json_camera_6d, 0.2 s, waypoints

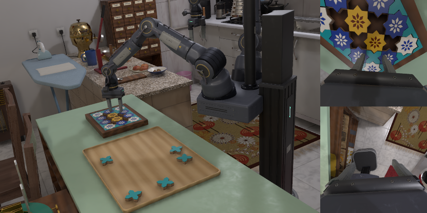R 221 -398 1979, 11 93 36, 63 -35 69, 110. L -237 16 1816, 11 93 36, -95 -1 31, 51. Base. Camera 694, -11 -92 -36
{"right": {"position": [0.221, -0.398, 1.979], "rotation": [-0.765, -0.156, 0.625, 0.635, -0.346, 0.691], "gripper": 0.110}, "left": {"position": [-0.237, 0.016, 1.816], "rotation": [-0.295, 0.378, -0.878, -0.950, -0.014, 0.313], "gripper": 0.051}, "base": [0.000, 0.000, 0.000]}

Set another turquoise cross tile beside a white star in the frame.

{"right": {"position": [0.221, -0.398, 1.979], "rotation": [-0.765, -0.157, 0.625, 0.635, -0.346, 0.691], "gripper": 0.110}, "left": {"position": [-0.237, 0.016, 1.816], "rotation": [-0.296, 0.378, -0.877, -0.949, -0.015, 0.314], "gripper": 0.059}, "base": [0.000, 0.000, 0.000]}
